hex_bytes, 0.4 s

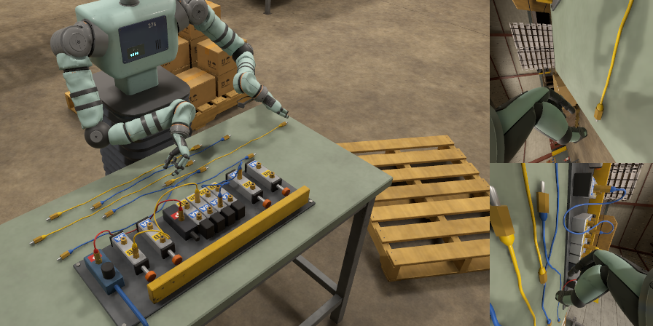R -226 976 1167, -57 64 -51, 67 1 -74, 19, tips 13 17 104, 13 62 105, 5 36 62. L 165 976 1515, 52 71 48, -66 -2 75, 19, tips 13 -17 104, 13 -61 105, 6 -36 63. Base. Camera 1036, 1 63 78, 100 -2 0

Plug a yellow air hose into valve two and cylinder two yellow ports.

8B780D8E0800800800C2E8008008008008008008008008008D47F689E800800800C37800800800800800800800800800800800800
